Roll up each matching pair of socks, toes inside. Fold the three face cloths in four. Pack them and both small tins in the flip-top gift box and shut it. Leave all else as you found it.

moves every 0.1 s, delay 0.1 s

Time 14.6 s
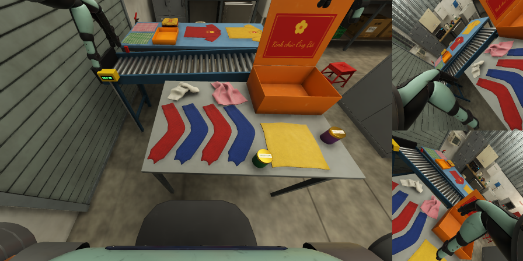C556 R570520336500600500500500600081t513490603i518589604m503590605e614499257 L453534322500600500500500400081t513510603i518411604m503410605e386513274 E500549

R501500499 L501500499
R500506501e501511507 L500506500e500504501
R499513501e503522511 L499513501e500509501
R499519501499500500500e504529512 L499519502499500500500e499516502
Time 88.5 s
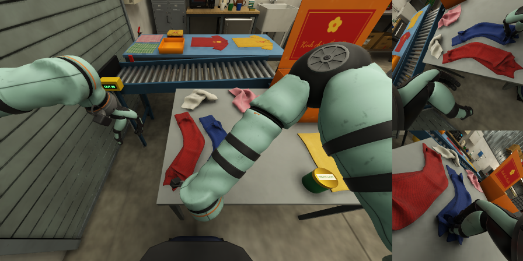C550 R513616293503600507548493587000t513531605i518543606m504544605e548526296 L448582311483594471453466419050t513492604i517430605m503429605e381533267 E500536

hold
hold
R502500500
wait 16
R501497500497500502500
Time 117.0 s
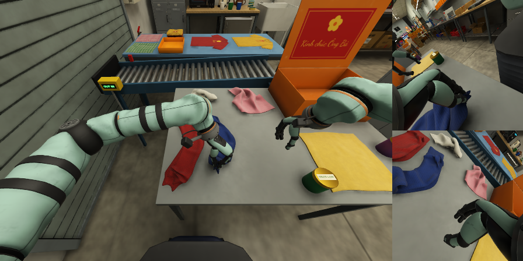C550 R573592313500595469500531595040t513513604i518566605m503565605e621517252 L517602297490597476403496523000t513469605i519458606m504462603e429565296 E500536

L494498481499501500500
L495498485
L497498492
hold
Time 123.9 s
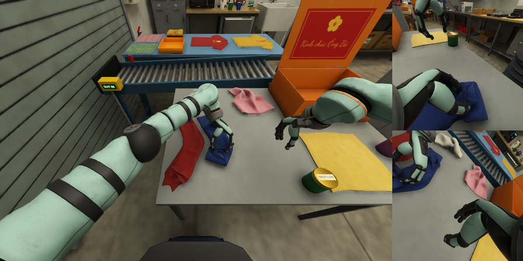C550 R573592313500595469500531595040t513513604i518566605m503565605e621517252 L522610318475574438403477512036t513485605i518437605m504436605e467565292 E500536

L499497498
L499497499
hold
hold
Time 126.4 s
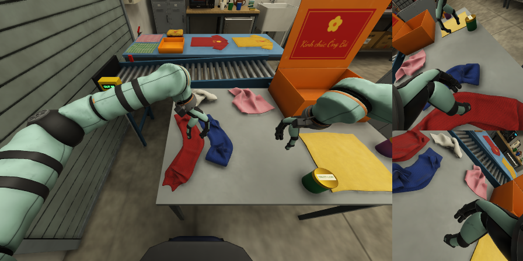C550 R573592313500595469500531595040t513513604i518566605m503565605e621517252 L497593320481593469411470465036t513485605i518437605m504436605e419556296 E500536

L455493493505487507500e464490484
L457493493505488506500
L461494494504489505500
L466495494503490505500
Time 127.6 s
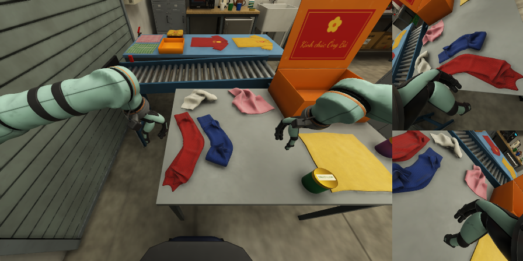C550 R573592313500595469500531595040t513513604i518566605m503565605e621517253 L465589316476594476433466434036t513485605i518437605m504436605e392547282 E500536

R475500494506506498500t501517497i500489499m500494499
R465501493508508498500t500501500i500499500m500499500
R458502491509510498500t501512498i500492499m500494499
R454502489511511498500t499494501i500503500m500501500
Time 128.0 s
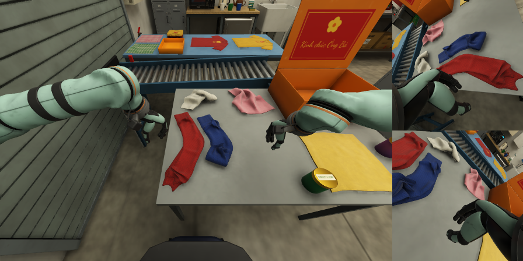C550 R561593311500598478511522597026t513522603i518560605m503561605e617516258 L465589316476594476433466434036t513485605i518437605m504436605e392547282 E500536

R452502489512511498500
R450503490512511498500i500504501
R451504490512511498500e437494545
R456504490511510498500e434495536
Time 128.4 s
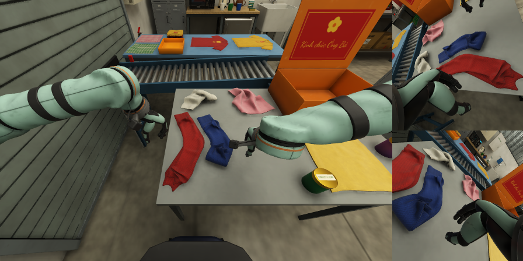C550 R540595308502600495528504596031t513518604i518562605m503562605e600512276 L465589316476594476433466434036t513485605i518437605m504436605e392547282 E500536

R461504491510508498500
R469506493509506498500
R476506496508504499500 L501498499
R484509498507502498500
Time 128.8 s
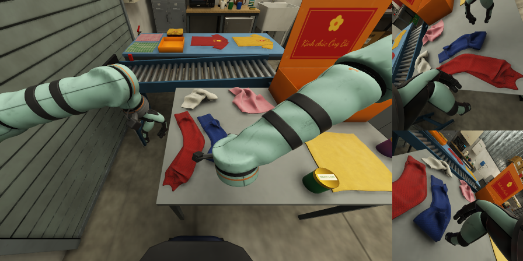C550 R524597305505599510538489592032t512517604i518562605m503562605e572510288 L465589315476594476433466434036t513485605i518437605m504436605e392546281 E500536

R490512501506501498500
R493515503505500498500
R494518505505500498500e478512507
R496518505504499499500e479509504
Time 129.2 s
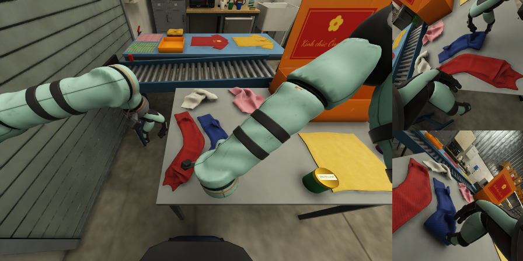C550 R520602306508598518539480590032t512517604i518562605m503562605e558514292 L465589315476594476433466434036t513485605i518437605m504436605e392547281 E500536

R498515503503499499500e485509503
R500512501e490512503
R501511500e497510504
R501510499e499510504
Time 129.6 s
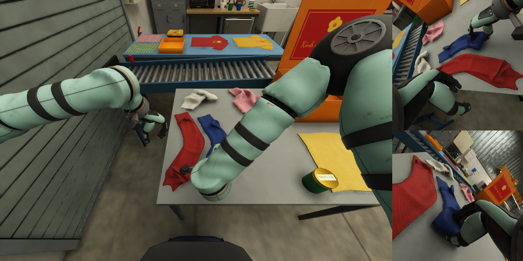C550 R519611308510597522538476589032t512517604i518562605m503562605e551519294 L465589316476594476433466434036t513485605i518437605m504436605e392547282 E500536

R501508499e499508503
R501506500
R501504499
R501502499
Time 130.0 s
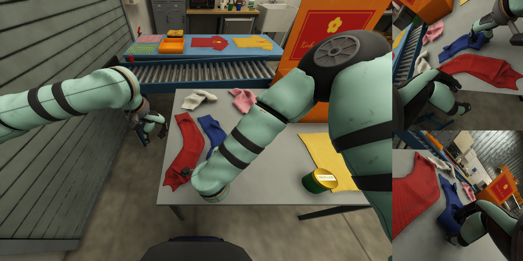C550 R519615309510597522538476589032t512517604i518562605m503562605e549522295 L465590316476594476433466434036t513485605i518437605m504436605e392547282 E500536

Rm500500501
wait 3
Rt500504501i500494500m500495500
hold
Rt500504500i500494500m500494500
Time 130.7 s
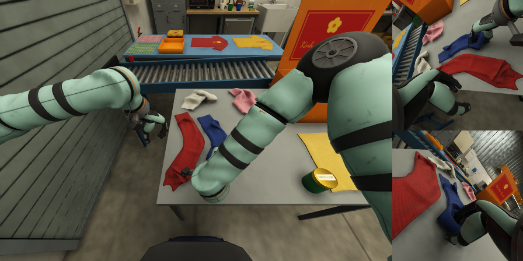C550 R519615309510597522538476589029t512518605i518559606m503559606e549523295 L465590316476594476433466434036t513485605i518437605m504436605e392547282 E500536

Rt500506500i500494500m500494500
Ri500494500m500494500
Rt500505500i500493500m500494500
Rt500506499i500492499m500494499
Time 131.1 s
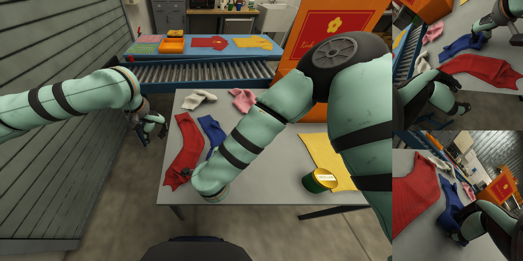C550 R519615309510597522538475589018t513524605i518554606m503554606e549523295 L465590316476594476433466434036t513485605i518437605m504436605e392547282 E500536

Rt500506499i500492499m500493499
Rt500506500i500491499
Ri500497499m500494500
R500500499t500506500m501499500
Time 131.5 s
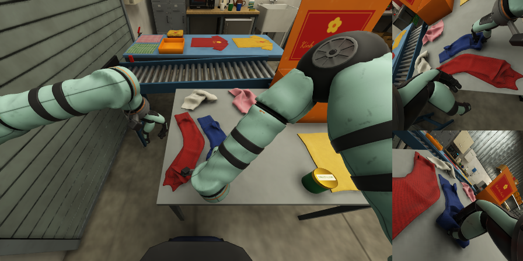C550 R519615309510597523538475589011t513527605i518550606m503550606e549523295 L465590316476594476433466434036t513485605i518437605m504436605e392547282 E500536

Rt500508499
Rt500509499
R501500499t500506499m500498499
Rt502519493i499487496m500492497
Rt504532483i498477490m500486494
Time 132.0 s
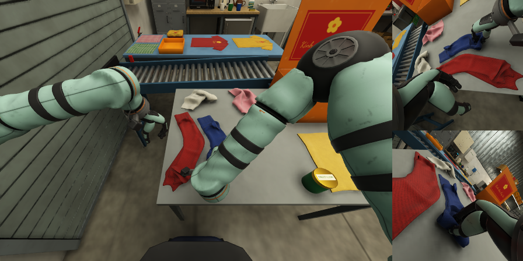C550 R519615309510597522538475589008t513531606i518551606m504551606e549522295 L465590316476594476433466434036t513485605i518437605m504436605e392547282 E500536

Rt506540474i498471485m501483492
Ri498472484
hold
R501500499
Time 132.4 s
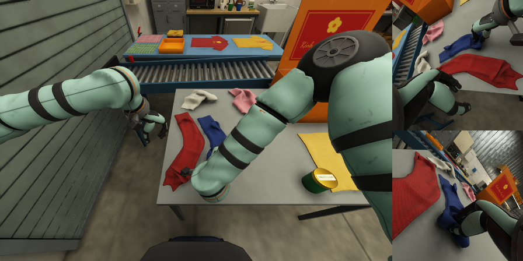C550 R519615309510597522538475589002t512533605i517548606m500547605e549522295 L465590316476594476433466434036t513485605i518437605m504436605e392547282 E500536

Rt507539474i498472484
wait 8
R501499500
hold
hold
R501500499
hold
hold
R501499494499500501500
R501498485498500501500
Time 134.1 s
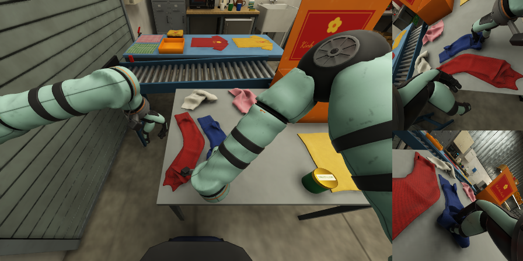C550 R519615308510597522538476589001t512534605i518548606m500547605e549522295 L465590316476594476433466434036t513485605i518437605m504436605e392547282 E500536

R501497479497500502500
R500496475496500502500e496494498
R500496477495500502500e498492498
R500495483494500502500e505495499
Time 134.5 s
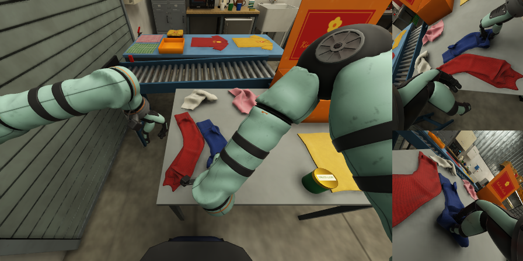C550 R518614299507598518538481590001t512533605i518548606m500547605e548521294 L465590316476594476433466434036t513485605i518437605m504436605e392547282 E500536

R501494491493500503500
R503493497491499504500
R503491500489498505500
R504490501487498505500
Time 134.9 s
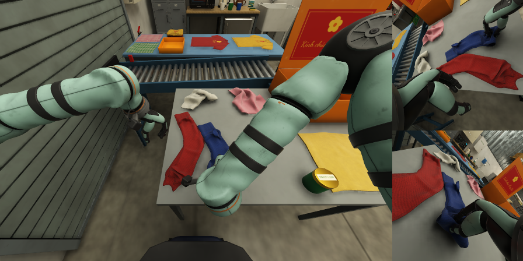C550 R519611296502600506538494592001t512533605i518547606m500547605e554518294 L465589315476594476433466434036t513485605i518437605m504436605e392547281 E500536

R504490502486498505500
R504491502486497505500
R505492504486496505500
R505493506486496505500
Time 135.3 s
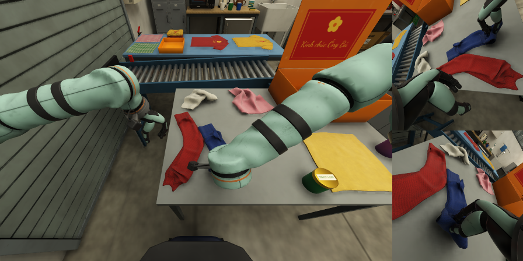C550 R520608296495599485534516593001t513533605i518547606m500546605e570516292 L465589315476594476433466434036t513485605i518437605m504436605e392547282 E500536

R505494508486496505500e532509494
R505495510485496505500e529512495
R505495512485495505500
R505495513486495505500
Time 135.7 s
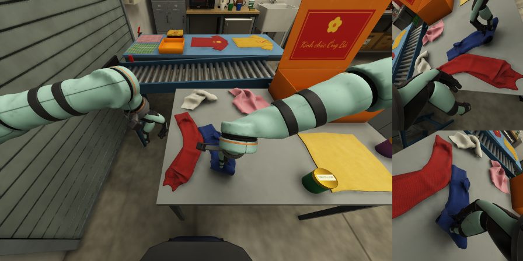C550 R522606300490592463526539588001t513533605i518547606m501546605e584519289 L465590316476594476433466434036t513485605i518437605m504436605e392547282 E500536

R505496511488496504500
R504497509491497503500
R502497505495498502500
hold
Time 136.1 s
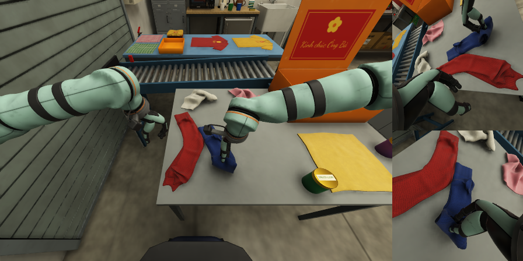C550 R523604304488585448519553583001t513533605i518547606m501546605e589522288 L465590316476594476433466434036t513485605i518437605m504436605e392547282 E500536

hold
hold
hold
hold
R501499499
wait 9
R501500502496498500500
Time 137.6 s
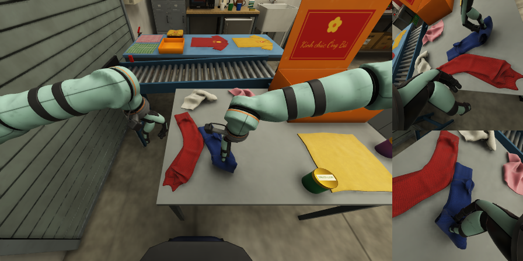C550 R523604304487584447518554582001t513533605i518547606m501546605e590522288 L465590316476594476433466434036t513485605i518437605m504436605e392547282 E500536

R501501505493496501500
R500501507491495502500
R501501509490494502500
R501501510489493501500
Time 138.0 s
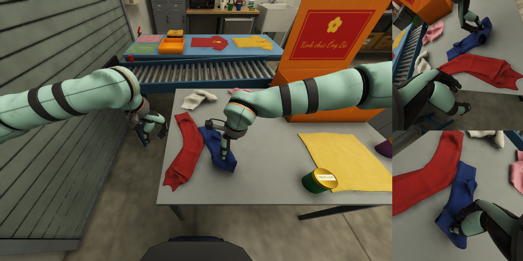C550 R524605306489579439514562577001t513533605i518547606m501546605e589524289 L465590316476594476433466434036t513485605i518437605m504436605e392547282 E500536

R501502510488493501500
R500502510488494502500
R500503510488494502500
R500506511487493501500
